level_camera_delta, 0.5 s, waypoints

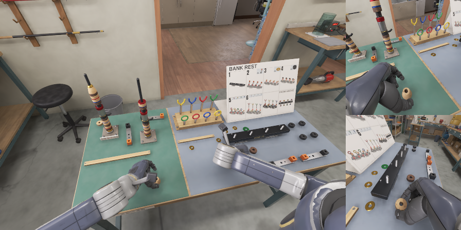R 270 635 393, -6 88 46, 99 0 12, 17, tips 15 23 125, 15 66 126, 7 43 74, -10 40 66, -21 39 59. L -69 602 261, 46 88 9, 20 -1 -98, 34, tips 15 -13 125, 15 -81 126, 6 -44 74, -10 -40 66, -21 -39 59. Base. Head -12 45. Camera 652, 0 71 70, 100 0 0

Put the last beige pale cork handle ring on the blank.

R464423480501476500484t500507498i500495499m500500495r500500494l501500495 L500500500500500500501t500500500i500500500r500500500l499500500 B500500500
